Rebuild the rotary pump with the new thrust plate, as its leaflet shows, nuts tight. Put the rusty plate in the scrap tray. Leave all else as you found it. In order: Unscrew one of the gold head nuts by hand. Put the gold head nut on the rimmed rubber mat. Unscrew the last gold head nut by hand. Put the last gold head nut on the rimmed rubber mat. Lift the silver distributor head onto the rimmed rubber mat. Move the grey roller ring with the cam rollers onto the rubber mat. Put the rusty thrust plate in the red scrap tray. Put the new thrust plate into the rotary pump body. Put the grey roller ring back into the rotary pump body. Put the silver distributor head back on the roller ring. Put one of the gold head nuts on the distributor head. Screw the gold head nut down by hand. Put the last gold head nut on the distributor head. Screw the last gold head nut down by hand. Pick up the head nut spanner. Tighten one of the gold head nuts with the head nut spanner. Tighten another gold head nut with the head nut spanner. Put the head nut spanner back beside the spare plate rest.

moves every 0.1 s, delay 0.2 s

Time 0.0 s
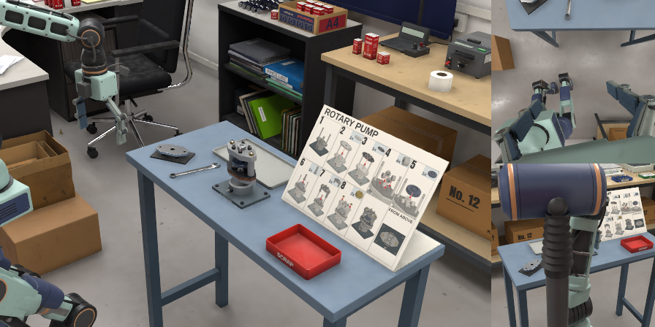C529 R408690625500600501579500439138e324601611

hold
B500499500
B501496500
B502492500
B502487500
B503483500
B504480500
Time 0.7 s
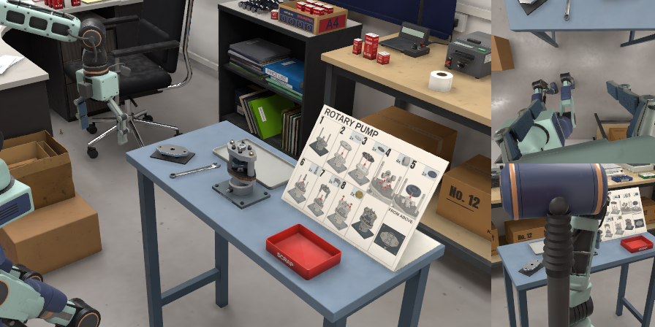C529 R410690624500600501579500439138e325601610

B505477500
B505473500
B506470500
B506468500
